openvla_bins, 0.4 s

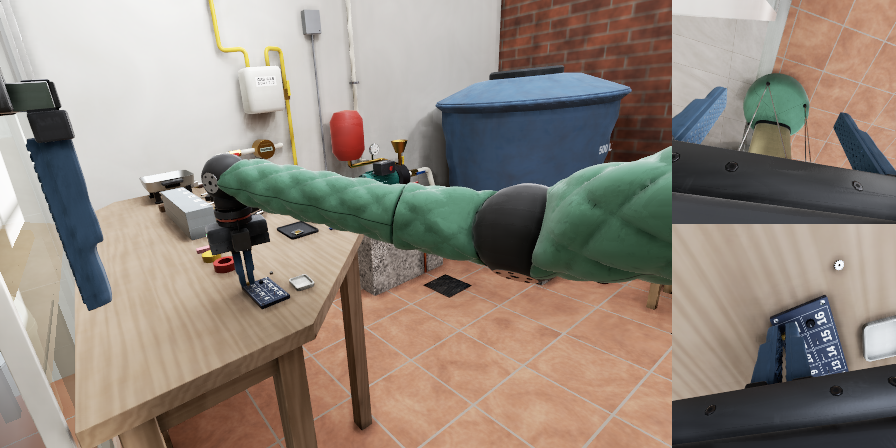R -181 110 759, 10 94 33, 91 -22 35, 6. L -160 41 138, 10 94 33, 78 -28 56, 110. Camera 1165, -10 -94 -33

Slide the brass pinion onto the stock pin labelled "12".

129 132 129 128 128 128 0 128 128 128 128 128 128 255
